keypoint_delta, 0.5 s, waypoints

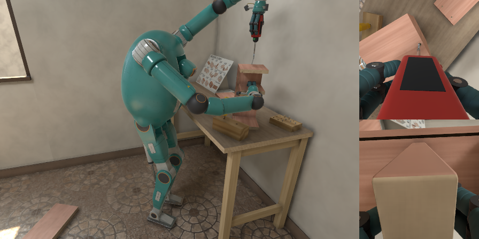R 400 348 1212, 17 0 99, -1 -100 0, 11, tips 0 -13 144, 12 15 146, -12 15 146. L 414 52 1278, 0 100 0, 65 0 76, 35, tips 0 27 145, 12 -25 146, -12 -25 145. Base. Camera 1325, 0 41 91, 100 -1 0

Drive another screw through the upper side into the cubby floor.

R500499499500491500500513500t500540469i500463477m500463477 L501503500490500488510500510t500456477i500539480m500538482 B500500500
